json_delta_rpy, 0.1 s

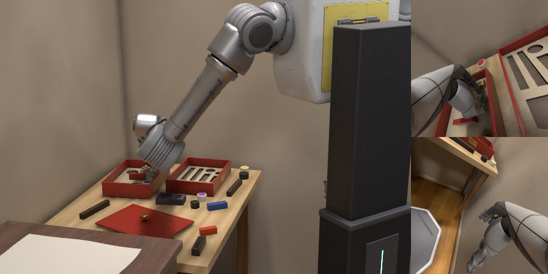R 224 -245 766, -12 -6 -99, 93 35 -13, 104, tips 9 -10 133, 25 112 135, 7 113 135, -11 113 131. L 611 279 840, 4 -1 -100, -90 43 -4, 14, tips 15 -30 134, 16 -71 136, 7 -49 67, -12 -47 60. Base. Camera -1106 1040 1519, 83 -47 -29, -50 -87 -2

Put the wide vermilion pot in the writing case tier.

{"left": {"position": {"x": 0.0, "y": 0.3, "z": 6.0}, "grip": 0.24, "thumb": {"thumb_x": -0.1, "thumb_y": 3.6, "thumb_z": 0.0}, "index": {"index_x": 0.0, "index_y": -2.7, "index_z": 0.0}, "middle": {"middle_x": 0.0, "middle_y": 1.0, "middle_z": 4.0}, "ring": {"ring_x": 0.0, "ring_y": 0.0, "ring_z": 3.0}}}
